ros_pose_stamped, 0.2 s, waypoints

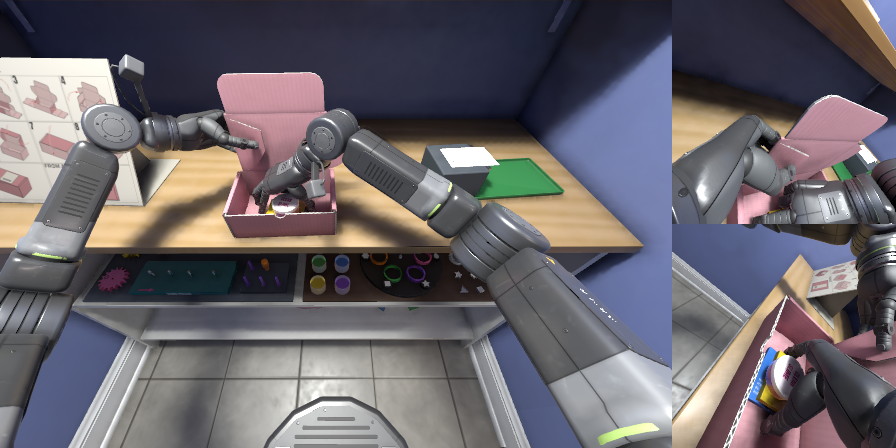R 550 113 865, 13 1 -99, 7 100 1, 96, tips 15 -10 123, 24 107 124, 7 108 125, -9 41 66, -21 39 60. L 618 170 997, -3 -91 -42, -100 0 7, 5, tips 16 -30 122, 21 -50 124, 4 -51 124, -12 -51 122, -27 -52 109. Base. Head 0 40. Camera 156 1 1266, 66 0 -76, 0 -100 0
right_pose: {position: {x: 0.5496, y: 0.1125, z: 0.8648}, orientation: {x: 0.036, y: 0.997, z: 0.005, w: 0.063}}
right_gripper: {position: 0.0960}
right_thumb: {thumb_x: 0.0150, thumb_y: -0.0104, thumb_z: 0.1227}
right_index: {index_x: 0.0237, index_y: 0.1072, index_z: 0.1237}
right_middle: {middle_x: 0.0066, middle_y: 0.1082, middle_z: 0.1247}
right_ring: {ring_x: -0.0094, ring_y: 0.0407, ring_z: 0.0656}
right_little: {little_x: -0.0212, little_y: 0.0390, little_z: 0.0598}
left_pose: {position: {x: 0.6180, y: 0.1702, z: 0.9967}, orientation: {x: 0.609, y: -0.582, z: 0.361, w: 0.401}}
left_gripper: {position: 0.0054}
left_thumb: {thumb_x: 0.0157, thumb_y: -0.0304, thumb_z: 0.1224}
left_index: {index_x: 0.0206, index_y: -0.0501, index_z: 0.1238}
left_middle: {middle_x: 0.0039, middle_y: -0.0513, middle_z: 0.1237}
left_ring: {ring_x: -0.0123, ring_y: -0.0510, ring_z: 0.1220}
left_little: {little_x: -0.0275, little_y: -0.0516, little_z: 0.1092}
base: {forward: 0.0000, left: 0.0000, turn_left: 0.000}
head: {pan: 0.002, tilt: 0.698}

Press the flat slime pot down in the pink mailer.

right_pose: {position: {x: 0.5497, y: 0.1112, z: 0.8584}, orientation: {x: 0.036, y: 0.997, z: 0.000, w: 0.061}}
right_gripper: {position: 0.0876}
right_thumb: {thumb_x: 0.0155, thumb_y: -0.0070, thumb_z: 0.1236}
right_index: {index_x: 0.0237, index_y: 0.1062, index_z: 0.1247}
right_middle: {middle_x: 0.0071, middle_y: 0.1045, middle_z: 0.1258}
right_ring: {ring_x: -0.0104, ring_y: 0.0406, ring_z: 0.0666}
right_little: {little_x: -0.0210, little_y: 0.0390, little_z: 0.0599}
left_pose: {position: {x: 0.6133, y: 0.1783, z: 0.9973}, orientation: {x: 0.593, y: -0.598, z: 0.350, w: 0.410}}
left_gripper: {position: 0.0115}
left_thumb: {thumb_x: 0.0147, thumb_y: -0.0214, thumb_z: 0.1244}
left_index: {index_x: 0.0206, index_y: -0.0501, index_z: 0.1248}
left_middle: {middle_x: 0.0040, middle_y: -0.0513, middle_z: 0.1249}
left_ring: {ring_x: -0.0126, ring_y: -0.0501, ring_z: 0.1213}
left_little: {little_x: -0.0275, little_y: -0.0527, little_z: 0.1092}
base: {forward: -0.0001, left: 0.0001, turn_left: 0.000}
